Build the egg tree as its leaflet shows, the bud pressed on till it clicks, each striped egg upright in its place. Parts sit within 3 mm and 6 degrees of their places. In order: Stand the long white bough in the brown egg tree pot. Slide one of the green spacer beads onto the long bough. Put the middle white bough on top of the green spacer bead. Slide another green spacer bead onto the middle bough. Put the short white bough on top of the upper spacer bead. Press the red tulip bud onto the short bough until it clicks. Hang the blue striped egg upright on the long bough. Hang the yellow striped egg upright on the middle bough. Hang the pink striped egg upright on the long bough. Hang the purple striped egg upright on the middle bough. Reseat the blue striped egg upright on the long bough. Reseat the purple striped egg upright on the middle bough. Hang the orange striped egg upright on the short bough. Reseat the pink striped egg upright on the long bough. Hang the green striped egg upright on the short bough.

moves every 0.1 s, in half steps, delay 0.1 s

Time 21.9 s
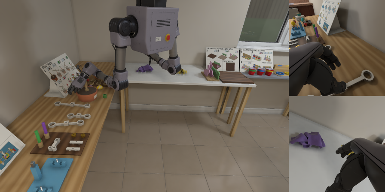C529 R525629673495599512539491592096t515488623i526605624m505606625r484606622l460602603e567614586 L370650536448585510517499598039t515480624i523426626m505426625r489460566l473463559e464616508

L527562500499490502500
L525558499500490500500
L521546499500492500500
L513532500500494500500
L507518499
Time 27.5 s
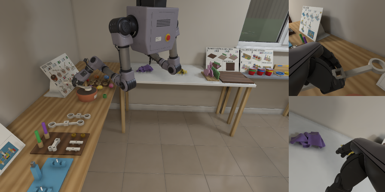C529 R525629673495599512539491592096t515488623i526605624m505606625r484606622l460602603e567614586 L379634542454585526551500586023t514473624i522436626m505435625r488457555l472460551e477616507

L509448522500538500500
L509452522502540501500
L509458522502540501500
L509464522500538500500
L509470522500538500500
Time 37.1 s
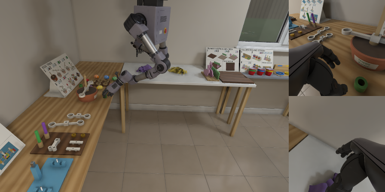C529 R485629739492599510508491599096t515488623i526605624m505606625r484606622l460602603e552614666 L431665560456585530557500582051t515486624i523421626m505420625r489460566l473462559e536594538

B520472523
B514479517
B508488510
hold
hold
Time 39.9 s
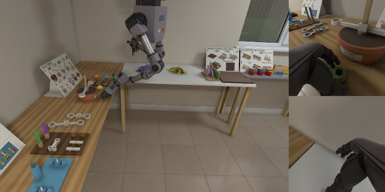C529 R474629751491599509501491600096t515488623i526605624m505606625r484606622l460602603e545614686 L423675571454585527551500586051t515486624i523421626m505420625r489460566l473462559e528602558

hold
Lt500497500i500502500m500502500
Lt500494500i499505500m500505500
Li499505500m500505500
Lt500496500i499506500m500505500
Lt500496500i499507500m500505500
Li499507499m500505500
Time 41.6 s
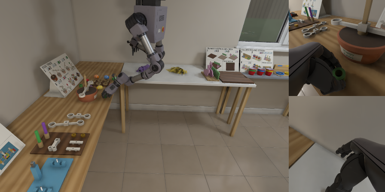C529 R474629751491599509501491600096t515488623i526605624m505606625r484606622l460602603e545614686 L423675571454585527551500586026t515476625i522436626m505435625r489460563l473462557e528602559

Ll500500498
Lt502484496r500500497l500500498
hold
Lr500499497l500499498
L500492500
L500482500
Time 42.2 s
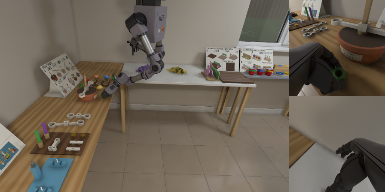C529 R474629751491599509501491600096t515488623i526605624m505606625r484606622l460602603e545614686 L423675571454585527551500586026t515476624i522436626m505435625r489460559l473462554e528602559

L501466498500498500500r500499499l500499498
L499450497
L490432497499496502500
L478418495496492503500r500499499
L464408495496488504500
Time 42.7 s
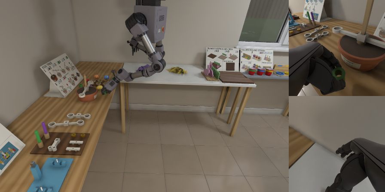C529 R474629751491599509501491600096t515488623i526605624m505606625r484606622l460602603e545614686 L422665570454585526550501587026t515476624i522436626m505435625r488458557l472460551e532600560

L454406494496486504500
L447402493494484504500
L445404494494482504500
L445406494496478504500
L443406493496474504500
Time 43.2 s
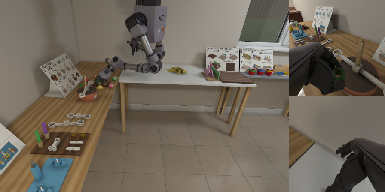C529 R474629751491599509501491600096t515488623i526605624m505606625r484606622l460602603e545614686 L410639568448584516538506592026t515476624i522436626m505435625r488457556l472460551e524606566

L442412495499472502500
L447426498503470499500
L455450500505468498500
L463472502508470497500
L476492503507476495500
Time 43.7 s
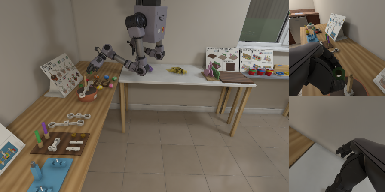C529 R474629751491599509501491600096t515488623i526605624m505606625r484606622l460602603e545614686 L396619567445584503513505599026t515476624i522436626m505435625r488457556l472460551e499615576

L487502503506484496500
L495504502504492497500
hold
hold
hold
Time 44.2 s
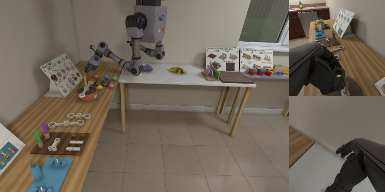C529 R474629751491599509501491600096t515488623i526605624m505606625r484606622l460602603e545614686 L393618567447585500501500600026t515476624i522436626m505435625r488457556l472460551e489616578

L491504500
L482506500503500499500
L474508498504500497500
L475512496504500496500
L481516497504500497500
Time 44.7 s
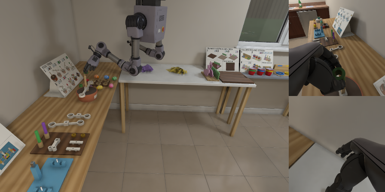C529 R474629751491599509501491600096t515488623i526605624m505606625r484606622l460602603e545614686 L390620567448585502501499600026t515476624i522436626m505435625r488457556l472460551e485616576

L489518499
L497520501
L500520500
L500518500
L500516500t503484496l500499500
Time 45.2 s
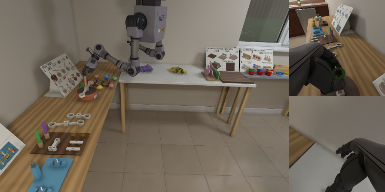C529 R474629751491599509501491600096t515488623i526605624m505606625r484606622l460602603e545614686 L387625567449586503501497600026t515476624i522436626m505435625r488457556l472460551e484616573

L500520500
L500526500
L500534500
L500542500
L500548500
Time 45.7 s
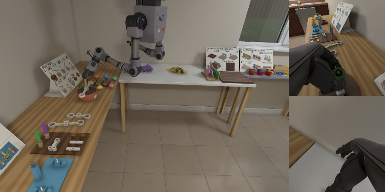C529 R474629751491599509501491600096t515488623i526605624m505606625r484606622l460602603e545614686 L387631567449586503501497600026t516476624i522436626m505435625r488457556l472459551e486616572

L500550500
L500548500
L500548500
L499544502
L499536502
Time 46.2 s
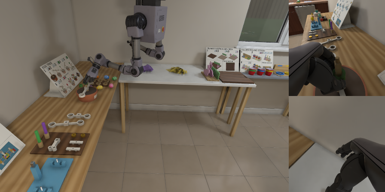C529 R474629751491599509501491600096t515488623i526605624m505606625r484606622l460602603e545614686 L387644567449586503501497600026t516476624i522436626m505435625r488457556l472459551e490616571

L500524500
L500512500
L500506500
hold
hold
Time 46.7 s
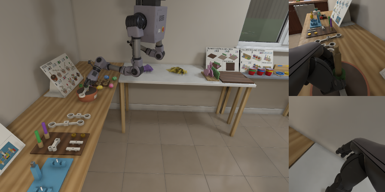C529 R474629751491599509501491600096t515488623i526605624m505606625r484606622l460602603e545614686 L387650567449586503501497600026t516476624i522436626m505435625r488457556l472459551e490616571

Lt500492499i500505499m500504499
Lt500499500i500500501m500500501
Lt500501500i500499500m500499500
hold
Lt500500499i500499499m500499499
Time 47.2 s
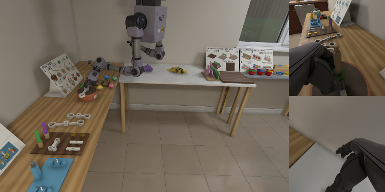C529 R474629751491599509501491600096t515488623i526605624m505606625r484606622l460602603e545614686 L387650567449586503501497600029t516478625i522434626m505434626r488457556l472459551e490616571

Lt500501500i500499500m500499500
Lt500505500i500495500m500494500
Lt500508500i501490500m500491500r500502505l500502504
Lt500506500i501490500m500492500r500501505l500501504
Lt500502500m500495500r500501505l500501504
Lt499499500i500498500r500501505l500501504
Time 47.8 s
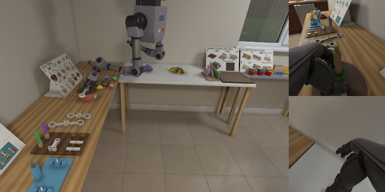C529 R474629751491599509501491600096t515488623i526605624m505606625r484606622l460602603e545614686 L387650567449586503501497600045t516485624i523425626m505425625r488459560l473461554e490616571

Lr500501505l500501504
L502496501l500501503
L504490500t500499500
L513480497
L521466495
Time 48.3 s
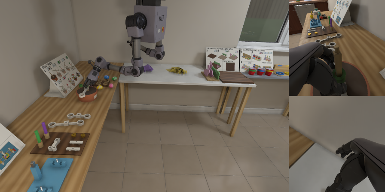C529 R474629751491599509501491600096t515488623i526605624m505606625r484606622l460602603e545614686 L388649567449586503501497600046t515484624i523423626m505423625r489460566l473462559e491616571

L530462489
L538466474500498500500
L544482453500496500500t500501500
L549500430500496500500
L547516416500496500500
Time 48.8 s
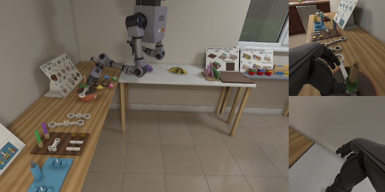C529 R474629751491599509501491600096t515488623i526605624m505606625r484606622l460602603e545614686 L396641561449586502499497600046t515483624i523423626m505423625r489460566l473462559e498615565

L542524409497494501500
L535528404497494501500
L528530400498494499500
L518528399500494500500
L509530399499494502500
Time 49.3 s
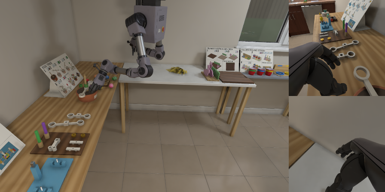C529 R474629751491599509501491600096t515488623i526605624m505606625r484606622l460602603e545614686 L407647537449586499495498600046t515484624i523423626m505423625r489460566l473462559e505603533

L500532399497494501500
L490530401498494499500
L479530400498494499500
L471530402498494499500
L462530407500494500500
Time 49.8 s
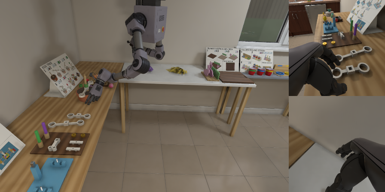C529 R474629750491599509501491600096t515488623i526605624m505606625r484606622l460602603e545614686 L405656509448585495489499599046t515484624i523423626m505423625r489460566l473462559e497584508

L452528409499494502500
L448526413497494501500
L449524423
L455520439498496499500
L464514455
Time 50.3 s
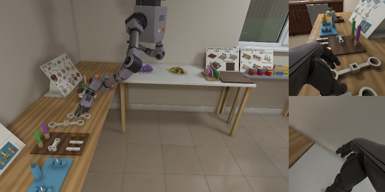C529 R474629751491599509501491600096t515488623i526605624m505606625r484606622l460602603e545614686 L393663486448585493485499599046t515484624i523423626m505423625r489460566l473462559e485583506

L479510476
L493506492
hold
hold
hold
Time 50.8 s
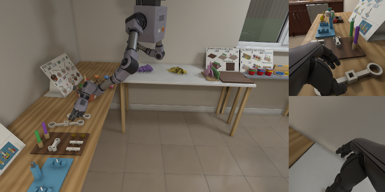C529 R474629751491599509501491600096t515488623i526605624m505606625r484606622l460602603e545614686 L388665479448585491483500599046t515484624i523423626m505423625r489460566l473462559e480586509

L488508496
L478518491
L468528488
L466534487
L471534492
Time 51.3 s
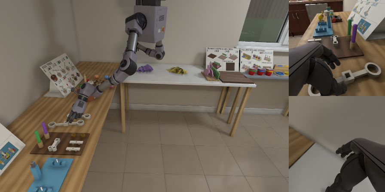C529 R474629751491599509501491600096t515488623i526605624m505606625r484606622l460602603e545614686 L384669477448585491483500599046t515484624i523423626m505423625r489460566l473462559e477590513

L478530495
L487522498
L491514500
hold
hold
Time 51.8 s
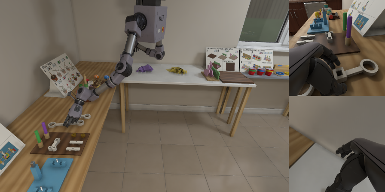C529 R474629751491599509501491600096t515488623i526605624m505606625r484606622l460602603e545614686 L379676476448585491484500599046t515484624i523423626m505423625r489460566l473462559e469597522

L500500500m500499500
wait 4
L499500497
hold
hold
hold
Lt500496500i500505500m500503500
Lt500495500i499506500m500505500
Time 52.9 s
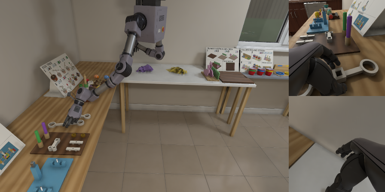C529 R474629751491599509501491600096t515488623i526605624m505606625r484606622l460602603e545614686 L378676476448585491483500599047t515484624i523423626m505422625r489460566l473462559e469597522

Lt500495500i499506500m500505500
Lt500495500i499507500m500505500
Lt500496500i499507500m500505500
Lt500496500i499507500m500505500
Lt500495500i499507499m500505500
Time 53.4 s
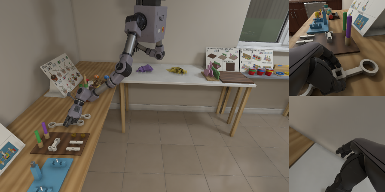C529 R474629751491599509501491600096t515488623i526605624m505606625r484606622l460602603e545614686 L378676476448585491483500599031t515477625i522433626m505430625r489460566l473462559e469597522

Lt500495500i500503499m500505500
Lt500500499m500505500
Lt500500499m500505500
Lt501493499i500504499m500501499
Lt502483497i499507498m500503498r500500498l500500499
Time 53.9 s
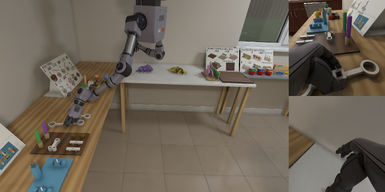C529 R474629751491599509501491600096t515488623i526605624m505606625r484606622l460602603e545614686 L378676476448585491483500599026t515477624i522436625m505436626r489460566l473462559e469597522

Lt502476494i499510497m500506496r500500497l500500497
Lt502477494i499511497m500509497
Lm500509497r500500497l500500498
Lt503479494r500500497l500500498
Li499512496l500500498
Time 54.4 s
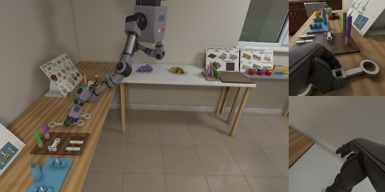C529 R474629751491599509501491600096t515488623i526605624m505606625r484606622l460602603e545614686 L378676476448585491483500599023t514474625i522436626m505436625r489460562l473462556e469597522

Lm500509496r500500497l500500498
hold
L502496501r500499497l500499498
L502490501
L502476501
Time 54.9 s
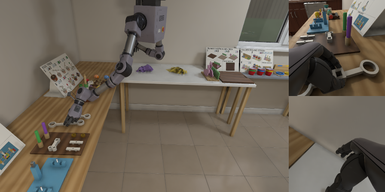C529 R474629751491599509501491600096t515488623i526605624m505606625r484606622l460602603e545614686 L379675476448585491483500599023t515474625i522436626m505436625r488459558l473462553e469597522

L503462504r500499499l500499499
L503450513500502500500
L503440529501504498500
L502438550500506496500
L501440570500510496500
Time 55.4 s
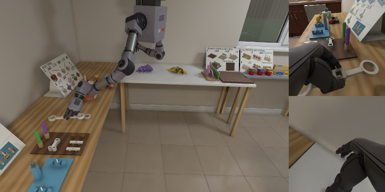C529 R474629751491599509501491600096t515488623i526605624m505606625r484606622l460602603e545614686 L379665479448585492484500599023t515474625i522436626m505436625r488458556l472460552e474590513

L498442584500512496500
L498444589500514496500
L495446589500512496500
L496444592499512497500
L497442595501512498500
